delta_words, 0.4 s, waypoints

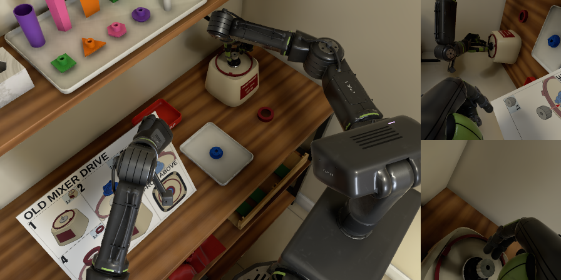R 95 978 982, -2 100 0, 68 1 74, 34, tips 15 23 124, 23 71 125, 7 71 125, -10 41 65, -21 40 59. L -146 839 551, -50 73 48, -69 0 -72, 31, tips 15 -15 124, 15 -78 125, 6 -44 74, -10 -40 66, -21 -39 60. Base. Camera 1144, 1 84 55, 100 -1 0

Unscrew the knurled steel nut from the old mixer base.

R near 2 tipnear 1 cw 17 open 1t500499500i500500500m500501500r500499501l500499501 L near 1 tipaway 0 open 1t500499500i500500500m500500500r500500500l500500500 B500500500
